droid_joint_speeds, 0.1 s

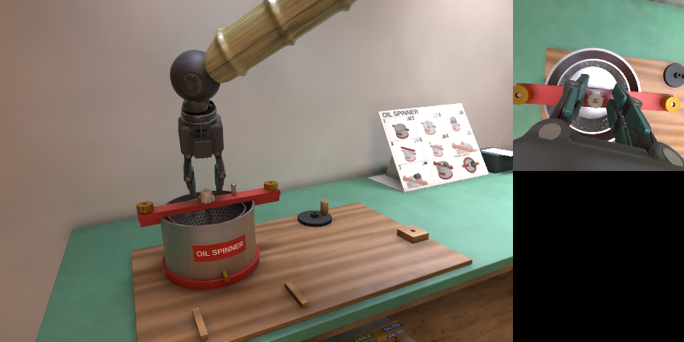R joints 126 18 40 85 110 56 77, 917 -128 197, 31 -15 -94, -42 -91 0, 42. Torso joints 595. Camera 300 163 410, 79 -54 -28, -58 -82 -5

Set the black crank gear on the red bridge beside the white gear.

[0.04, 0.01, 0.02, -0.02, 0.03, 0.05, -0.05, 0.62, 0.000]
